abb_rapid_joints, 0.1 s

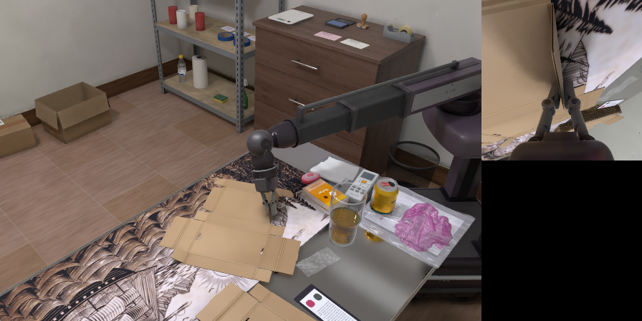R joints -29 191 172 25 -87 -40, 752 492 21, -16 40 -90, -91 30 30, 4. Torso joints 448. Camera 838 1414 844, 0 -82 -58, -100 0 0
MoveAbsJ [-29.5,191.0,171.7,25.3,-86.9,-39.9], vmax, fine, tool0;
g_MoveTo 4.3;
Set_torso [447.7];

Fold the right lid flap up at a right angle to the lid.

MoveAbsJ [-29.3,188.4,169.1,26.1,-85.5,-40.2], vmax, fine, tool0;
g_MoveTo 24.6;
